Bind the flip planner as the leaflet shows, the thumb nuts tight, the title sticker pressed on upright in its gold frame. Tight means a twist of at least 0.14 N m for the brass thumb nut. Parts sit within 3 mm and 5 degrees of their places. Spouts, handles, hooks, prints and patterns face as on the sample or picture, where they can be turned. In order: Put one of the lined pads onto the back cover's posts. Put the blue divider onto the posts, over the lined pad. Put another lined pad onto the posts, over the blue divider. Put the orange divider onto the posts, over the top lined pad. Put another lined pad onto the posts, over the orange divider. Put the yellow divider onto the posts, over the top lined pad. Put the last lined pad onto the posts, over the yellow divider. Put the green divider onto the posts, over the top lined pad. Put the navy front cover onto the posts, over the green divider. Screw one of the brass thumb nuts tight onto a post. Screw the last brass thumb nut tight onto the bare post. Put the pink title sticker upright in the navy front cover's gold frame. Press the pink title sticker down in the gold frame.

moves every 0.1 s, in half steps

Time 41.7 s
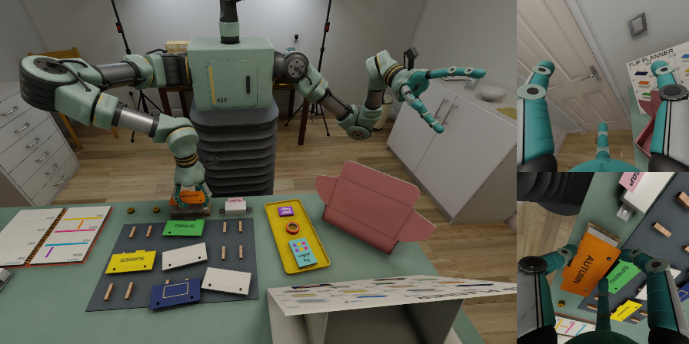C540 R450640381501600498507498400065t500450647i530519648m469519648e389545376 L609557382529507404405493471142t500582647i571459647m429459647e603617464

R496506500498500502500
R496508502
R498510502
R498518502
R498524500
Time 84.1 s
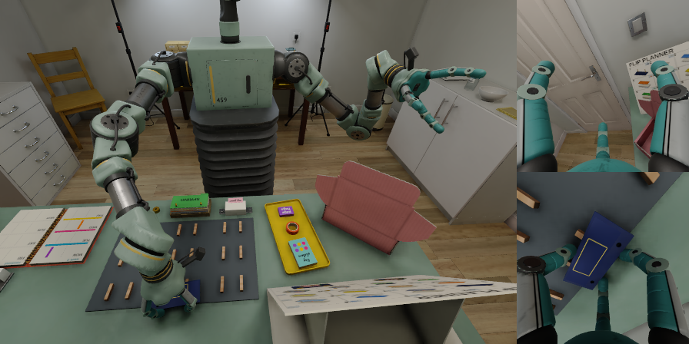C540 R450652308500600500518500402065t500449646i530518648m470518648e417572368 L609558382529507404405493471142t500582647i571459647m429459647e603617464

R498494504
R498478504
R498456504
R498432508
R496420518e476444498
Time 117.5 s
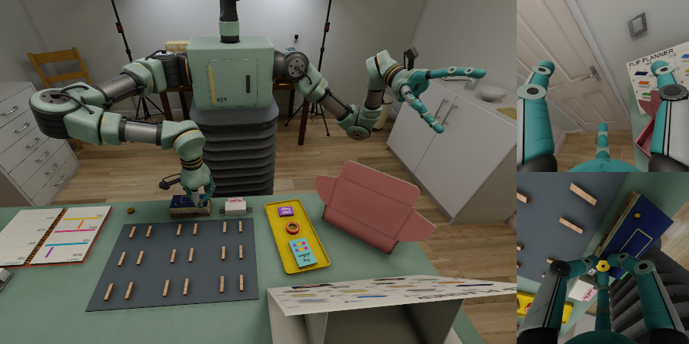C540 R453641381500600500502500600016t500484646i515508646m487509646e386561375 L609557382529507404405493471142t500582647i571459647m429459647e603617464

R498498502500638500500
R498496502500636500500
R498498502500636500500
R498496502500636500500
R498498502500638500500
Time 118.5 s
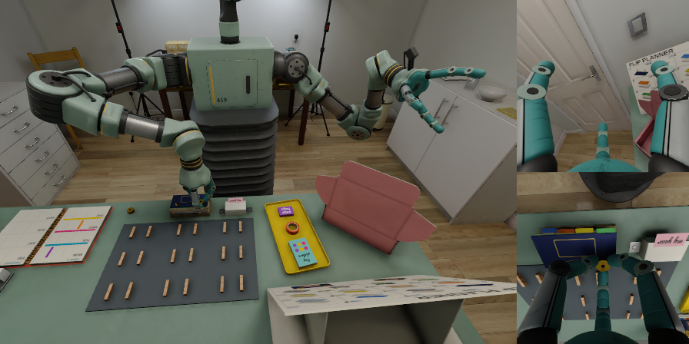C540 R453641381500600500582500443016t500484646i514508646m486508646e391551374 L609557382529507404405493471142t500582647i571459647m429459647e603617464

R498496502500636500500
R498496500500636500500e508488500
R498498500500636500500
R498498500500638500500
R498496502500636500500
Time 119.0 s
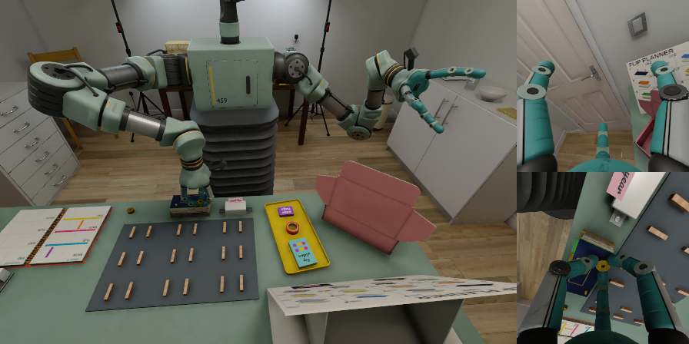C540 R453641381500600500489500401016t500484646i514508646m486508647e393547374 L609557382529507404405493471142t500582647i571459647m429459647e603617464

R498498502500628500500
R498498502498588500500
R498498502498544500500
hold
hold
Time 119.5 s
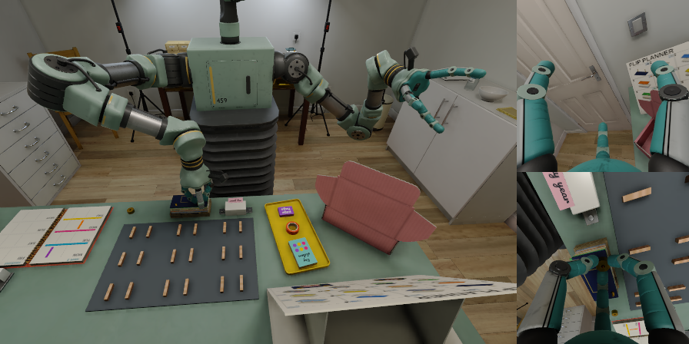C540 R453641381500600500434500425016t500484646i514508646m486508647e395544374 L609557382529507404405493471142t500582647i571459647m429459647e604617464

hold
Rt500505498i493497497m507496497
Rt500501500i499500500m501500500
Rt500499500i501501500m499501500
Rt500497500i502501500m498501500
R498498500t500496499i503502499m497501499
Rt500495500i504502500m496502500
Rt500497500i503502500m497502500
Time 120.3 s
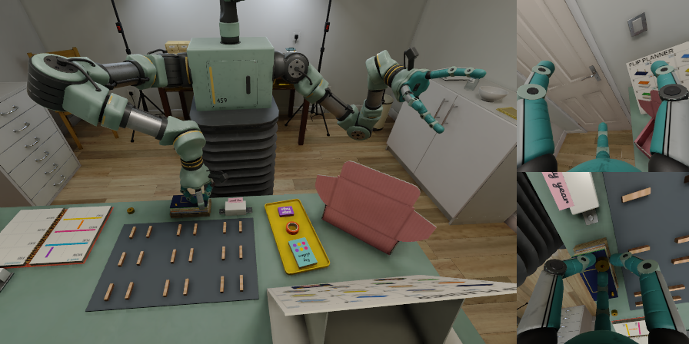C540 R453641381500600500434500425027t500478647i518511646m482510647e395543374 L609558382529507404405493471142t500582647i571459647m429459647e603617464

hold
R498496502500474498500
R498496502500428498500
R498496504500388500500
R498496504500370500500
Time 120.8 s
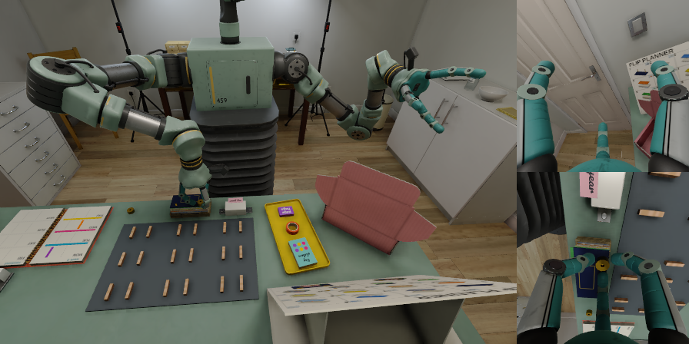C540 R453641381500600500475500403029t500478647i519511646m480511647e393545374 L609557382529507404405493471142t500582647i571459647m429459647e603617464

R498498502500364500500e488526500
R498498500500364500500
R498498502500364500500
R498496502500364500500
R498498502500364500500
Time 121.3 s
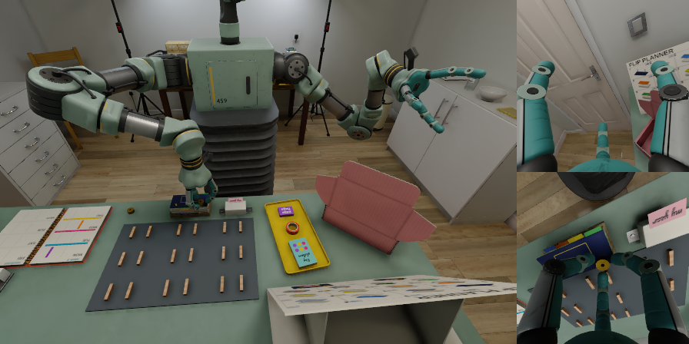C540 R453640381500600500573500432029t500478647i519511646m480511647e391550374 L609557382529507404405493471142t500582647i571459647m429459647e604617464

R498498502500362500500
R498498502500364500500
R498498502500364500500
R498500502500364500500
R500498502500364498500
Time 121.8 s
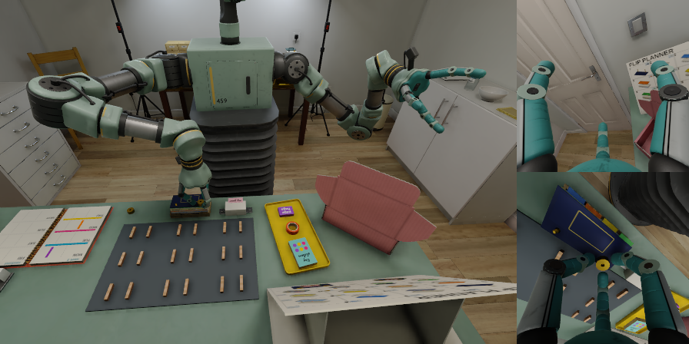C540 R453640381500600500595500532029t500478647i519511646m480511647e389554374 L609557382529507404405493471142t500582647i571459647m429459647e604617464

R498498502500364498500
R498498500498364498500
R498498502498362500500e488534502
R498498502498362500500
R498498502500364500500
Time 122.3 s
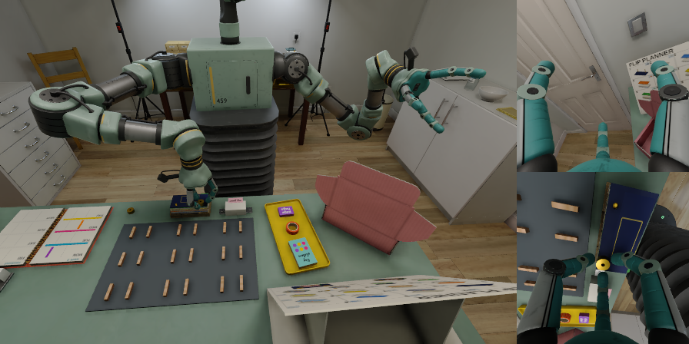C540 R453640381500600500516500599029t500478647i519511646m480511647e386561375 L609557382529507404405493471142t500582647i571459647m429459647e604617464

R498498502500364500500
R498498502500364500500
R498498502498364500500
R498498502498364500500
R498498502500364500500
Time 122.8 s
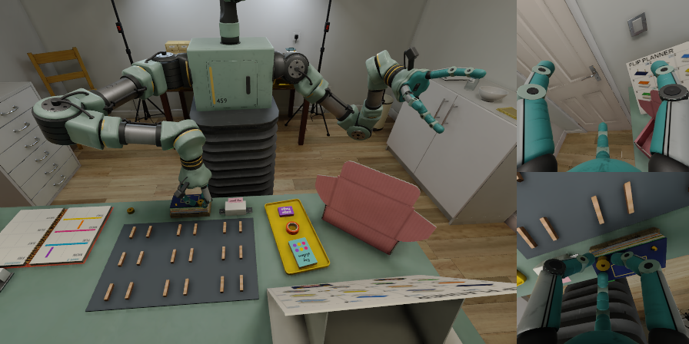C540 R453640381500600500421500562029t500478647i519511646m480511647e385566375 L609558382529507404405493471142t500582647i571459647m429459647e604617464

R498500502500364500500
R498500502500364500500
R498500502500362500500
R498500502500362500500
R498498500500388498500
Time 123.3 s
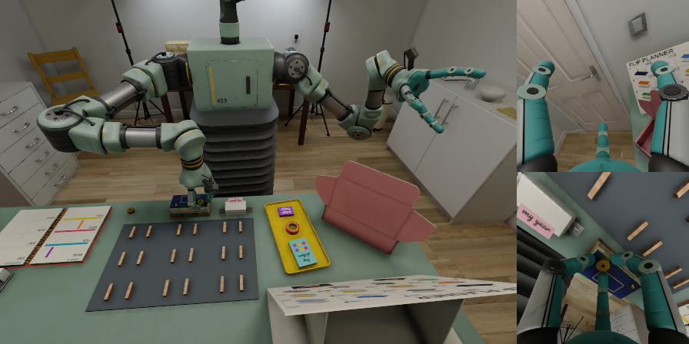C540 R453641381500600500408500460029t500478647i519511646m480511647e384572376 L609557382529507404405493471142t500582647i571459647m429459647e604617464

R498500502500436500500
hold
R498498502500496500500
hold
hold
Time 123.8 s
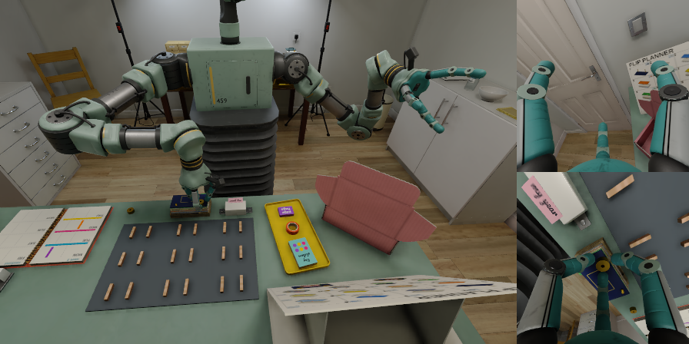C540 R453641381500600500417500444029t500478647i519511646m480511647e384574376 L609557382529507404405493471142t500582647i571459647m429459647e604617464

hold
Rt500505500i496497500m505497500
hold
Rt500505500i496497500m505497500
Rt500505500i496498500m505497500
Rt500501500i496498500m501499499
Rt500503499i497499499m504498498
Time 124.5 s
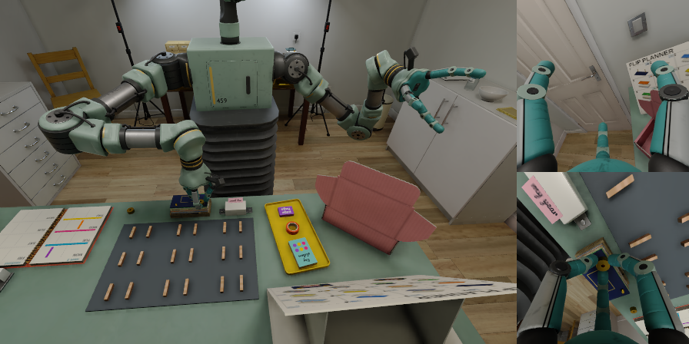C540 R453641381500600500417500444019t500483647i515508647m485509648e384573376 L609557382529507404405493471142t500582647i571459647m429459647e604617464

Rt500507497i492496496m509494495
Rt500509495i490495494m512493494
R498498502500526500500
R498498502500572500500t500508496
R498498502500612500500
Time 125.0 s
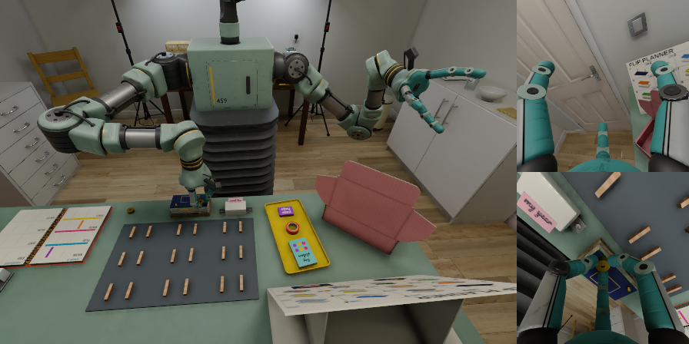C540 R453641381500600500405500468017t500484646i514508646m486508647e384573376 L609557382529507404405493471142t500582647i571459647m429459647e604617464

R498498502500632500500
R498498502500636500500t500509496i490494495m512493494
R498496502500636500500t500510496i488493494m513492493
R498496502500636500500t500511495i487492493m514491492
R498498502500636500500e506484498
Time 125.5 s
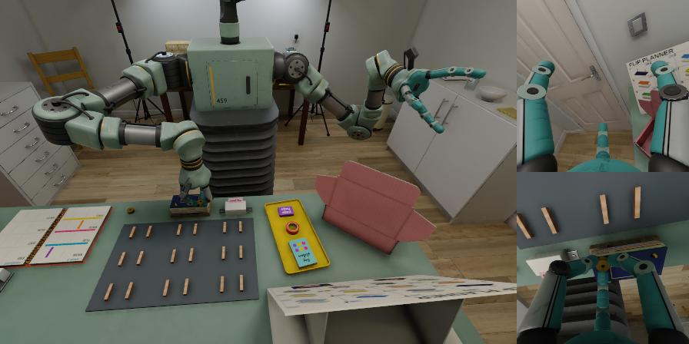C540 R453641381500600500426500567016t500484646i514508646m486508647e385566375 L609557382529507404405493471142t500582647i571459647m429459647e604617464

R498498502500636500500i487493493 Le496500498
R498496502500636500500
R498498502500636500500
R498496502500636500500
R500498502500638500500
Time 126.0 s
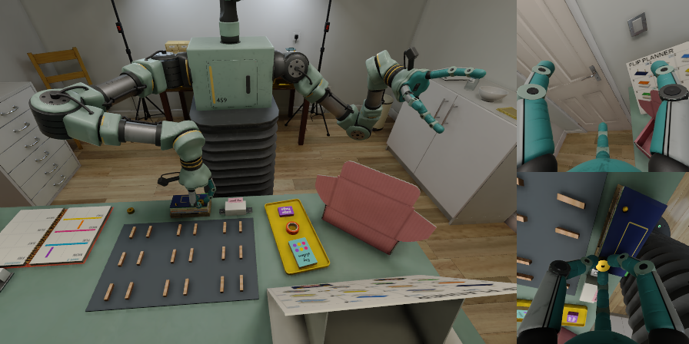C540 R453641381500600500523500597016t500484646i514508646m486508647e386562375 L609558382529507404405493471142t500582647i571459647m429459647e603617464

R500496502500638500500
R498496502500636500500
R498496502500636500500
R498496502500636500500
R498498502500636500500
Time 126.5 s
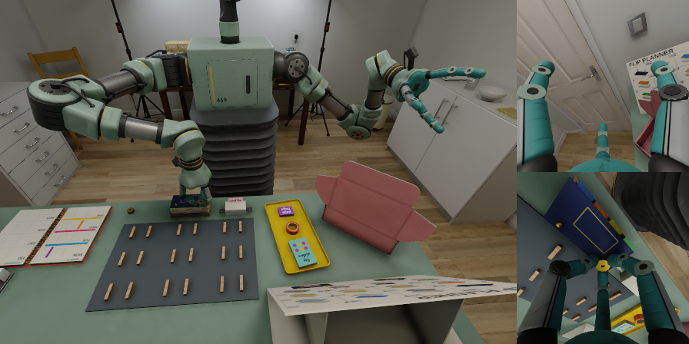C540 R453641381500600500597500526016t500484646i514508646m486508647e388556374 L609557382529507404405493471142t500582647i571459647m429459647e603617464

R498498500500636500500
R498496502500638500500
R498496502500638500500
R498496502500636500500
R500498502500636498500e506486500
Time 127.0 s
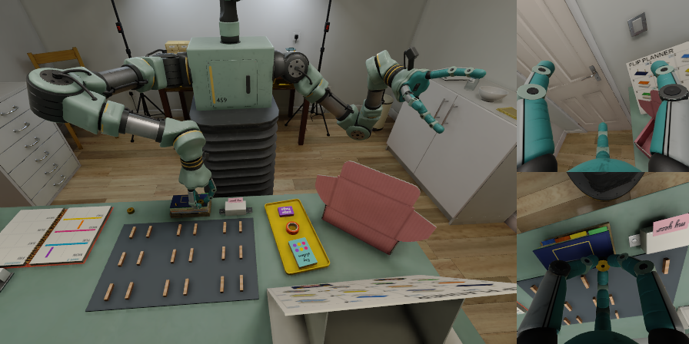C540 R453641381500600500568500427016t500484646i514508646m486508647e391550374 L609558382529507404405493471142t500582647i571459647m429459647e603617464

R498498502500636498500
R498496502500636500500
R498496502500636500500
R500496500500638500500
R498498500500638500500
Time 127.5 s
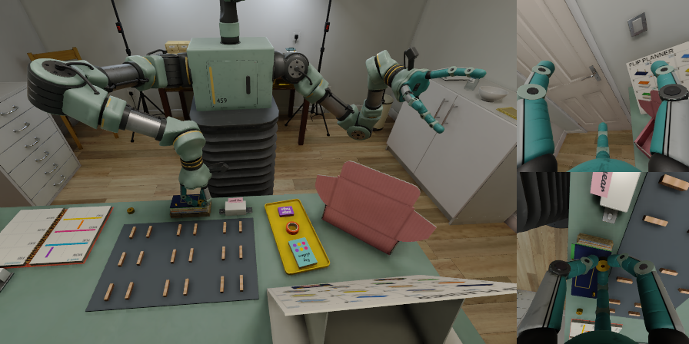C540 R453641381500600500468500405016t500484646i514508646m486508647e393546374 L609557382529507404405493471142t500582647i571459647m429459647e604617464

R498498500500612500500e506490498
R498496502500564500500
hold
Rt500508497i491495496m510494495
hold
hold
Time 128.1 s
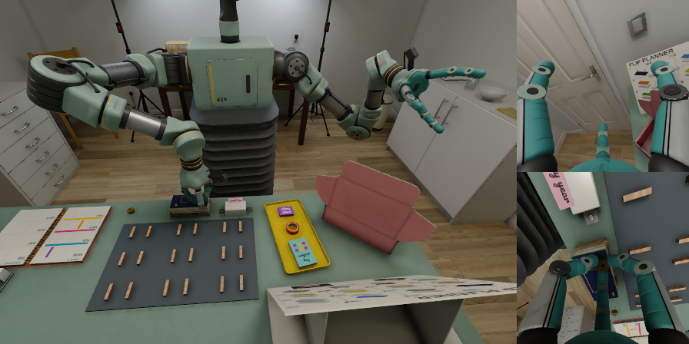C540 R453641381500600500435500424017t500484647i514508646m486508647e394544374 L609558382529507404405493471142t500582647i571459647m429459647e603617464

Rt500504498i495497498m505497498
Rt500500499i500500499m501500500
Rt500499500i501501500m499501500
R498498502t500498500i502501500m498501500
Rt500497500i503502500m497502499
Rt500496499i504502499m496502499
Rt500497500i503502500
Rt500498500m498501500
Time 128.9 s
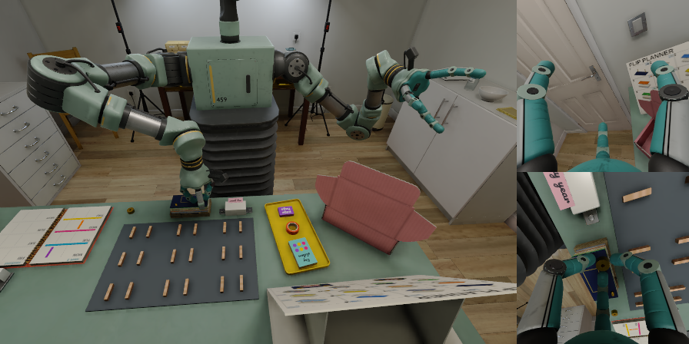C540 R453641381500600500435500424028t500478646i519511646m481511646e394544374 L609557382529507404405493471142t500582647i571459647m429459647e603617464

R498498502500476500500
R498496502500430500500
R498496502500388498500
R498496502500368498500
R498498502500364500500
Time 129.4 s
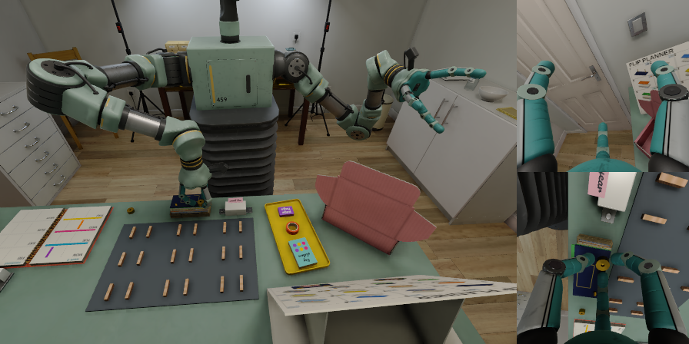C540 R453641381500600500486500401029t500478647i519511646m481511647e393546374 L610558382529507404405493471142t500582647i571459647m429459647e603617464

R498498502498364500500
R498498500498364500500
R498498502500364500500e486530502
R498498502500364500500
R498498502500364500500
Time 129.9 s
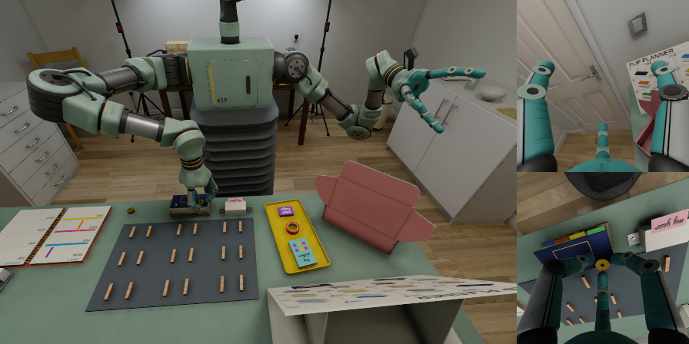C540 R453641381500600500580500440029t500478647i519511646m481511647e390552374 L609558382529507404405493471142t500582647i571459647m429459647e604617464

R498496500500364500500
R498498502500364500500
R498498502500364500500
R498498502500364500500
R498498502500364500500
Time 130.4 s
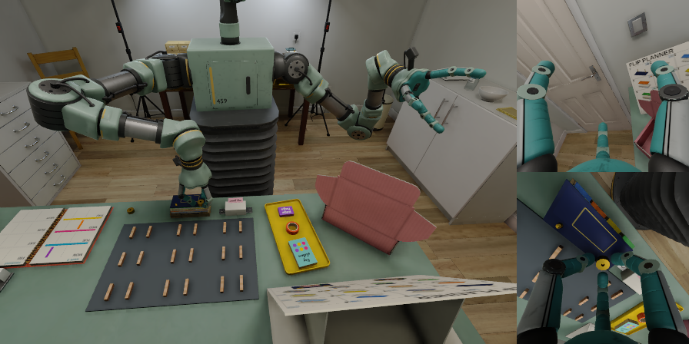C540 R453640381500600500591500542029t500478647i519511646m481511647e388556374 L609557382529507404405493471142t500582647i571459647m429459647e604617464

R498498502500364500500
R498498502500364500500
R498498502500364498500
R498500502500364498500
R498498502498362498500
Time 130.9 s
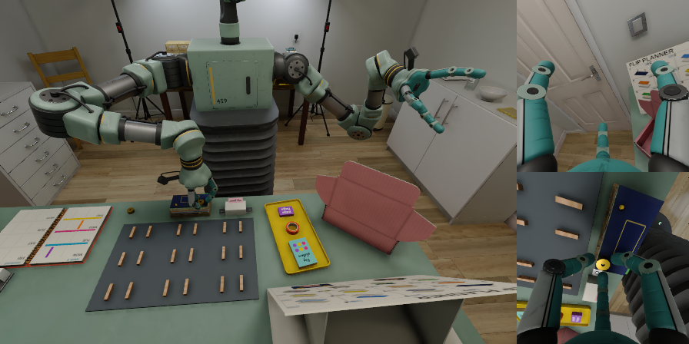C540 R453640381500600501507499600029t500478647i519511646m481511647e386562375 L609557382529507404405493471142t500582647i571459647m429459647e604617464

R498498502498362500500
R498498502498364500500
R498498502500364500500
R498500502500364500500
R498500502500364500500
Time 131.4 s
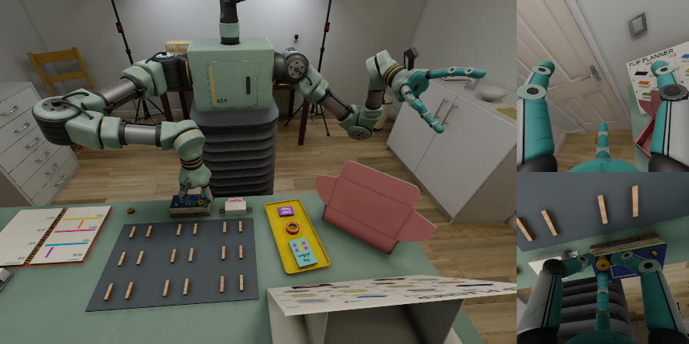C540 R453641381500600500415500553029t500478647i519511646m481511647e385567375 L610557382529507404405493471142t500582647i571459647m429459647e604617464

R498500502500364500500
R498500502500390500500
R498498500500434500500
hold
hold
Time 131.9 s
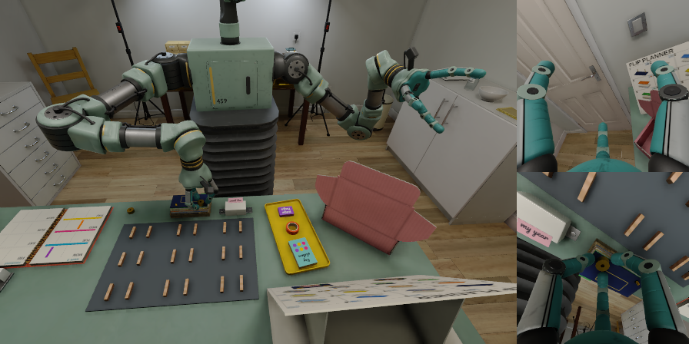C540 R453641381500600500401500484029t500478647i519511646m481511647e384571376 L609557382529507404405493471142t500582647i571459647m429459647e604617464

hold
Rt500504500i497498500m504498500
Rt500505500i496498500
Rt500505500i496498500m504498500
Rt500505500i496498500m505497500
